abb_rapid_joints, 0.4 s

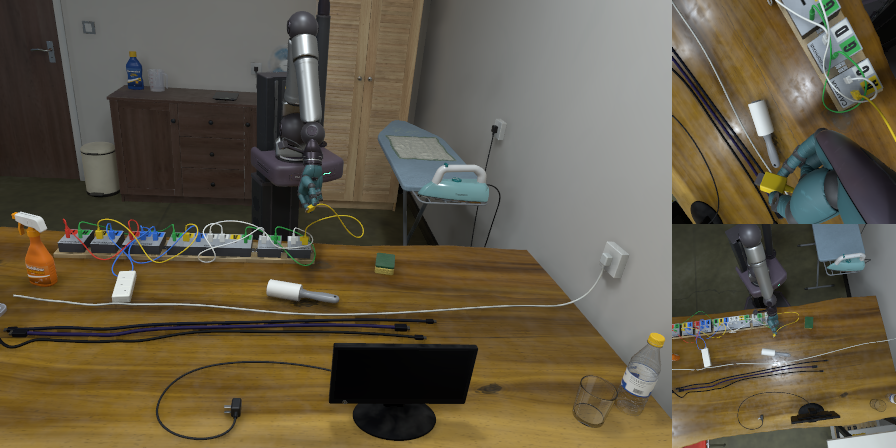R joints 15 8 2 139 109 -6 60, 434 -118 1021, 90 -18 -39, -41 -11 -91, 6, tips 15 31 124, 16 61 125, 7 45 63, -10 43 56, -22 42 51. Torso joints 734. Base. Camera 1672 -795 1647, -77 47 -43, 49 87 7
MoveAbsJ [14.8,8.3,1.8,138.7,109.2,-6.1,60.5], vmax, fine, tool0;
g_MoveTo 6.2;
Set_thumb [15.3,31.5,123.9];
Set_index [15.5,60.7,124.9];
Set_middle [6.5,44.8,62.8];
Set_ring [-10.2,43.3,55.8];
Set_little [-21.9,41.5,50.8];
Set_torso [733.8];
Set_base [0.0,0.0,0.0];

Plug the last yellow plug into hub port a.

MoveAbsJ [38.3,6.8,-4.1,141.6,83.7,19.4,82.7], vmax, fine, tool0;
g_MoveTo 0.0;
Set_thumb [20.5,64.7,108.7];
Set_index [22.6,27.7,108.1];
Set_middle [6.5,44.6,62.6];
Set_ring [-10.4,43.6,55.6];
Set_little [-21.4,41.3,51.1];
Set_torso [734.7];
Set_base [0.0,0.1,0.0];
